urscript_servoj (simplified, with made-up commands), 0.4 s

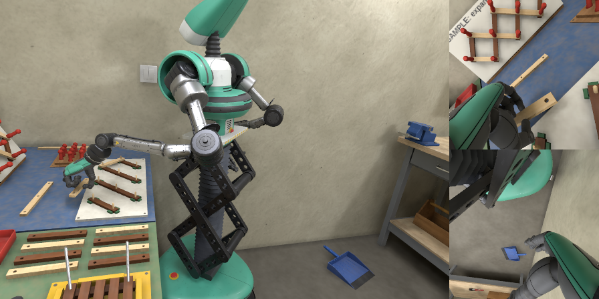R joints -55 10 0 132 0 -109 0, -55 -261 -18, -94 -18 -28, 29 -4 -96, 96, tips 15 -12 123, 21 106 124, 4 106 125, -13 107 122, -28 104 102. L joints -49 24 40 128 32 -54 20, 256 485 49, 2 1 -100, -88 -47 -2, 7, tips 18 -31 106, 18 -62 108, 6 -44 67, -10 -41 60, -22 -41 55. Torso joints 317. Base. Camera -528 1099 557, 36 -87 -34, -91 -41 9
right: servoj([-0.9620, 0.1827, -0.0042, 2.2962, 0.0002, -1.9078, -0.0018])
right: rq_move(0)
right: set_thumb([0.015, -0.012, 0.123])
right: set_index([0.021, 0.106, 0.124])
right: set_middle([0.004, 0.106, 0.125])
right: set_ring([-0.013, 0.107, 0.122])
right: set_little([-0.028, 0.104, 0.102])
left: servoj([-0.8505, 0.4237, 0.6999, 2.2361, 0.5648, -0.9370, 0.3492])
left: rq_move(235)
left: set_thumb([0.018, -0.031, 0.106])
left: set_index([0.018, -0.062, 0.108])
left: set_middle([0.006, -0.044, 0.067])
left: set_ring([-0.010, -0.041, 0.060])
left: set_little([-0.022, -0.041, 0.055])
set_torso([0.317])
set_base([0.000, 0.000, 0.0000])

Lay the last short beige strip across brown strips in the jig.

right: servoj([-0.9639, 0.1828, -0.0039, 2.2997, 0.0000, -1.9084, -0.0015])
left: servoj([-1.0925, 0.2139, 0.8508, 2.3264, 1.0191, -0.8169, -0.2819])
left: rq_move(243)
left: set_thumb([0.018, -0.032, 0.105])
left: set_index([0.019, -0.059, 0.107])
left: set_ring([-0.011, -0.041, 0.060])
left: set_little([-0.021, -0.041, 0.054])
